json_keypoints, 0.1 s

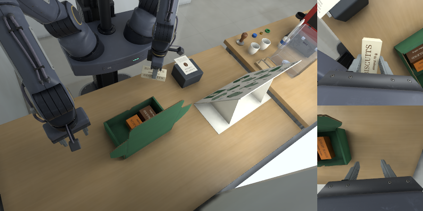R 474 -322 183, 0 0 -100, 9 -100 0, 59. L 301 93 119, 0 -1 -100, 80 -60 0, 47. Base. Camera 766 -285 817, -37 37 -85, 51 85 15
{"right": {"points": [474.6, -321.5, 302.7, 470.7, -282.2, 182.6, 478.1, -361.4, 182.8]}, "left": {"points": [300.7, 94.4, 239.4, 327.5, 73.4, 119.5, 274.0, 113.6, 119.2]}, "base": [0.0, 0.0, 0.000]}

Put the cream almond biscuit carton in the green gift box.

{"right": {"points": [475.1, -321.4, 302.4, 471.3, -282.3, 182.3, 478.7, -361.4, 182.6]}, "left": {"points": [330.9, 54.2, 249.8, 351.5, 31.4, 129.9, 309.7, 75.3, 129.7]}}
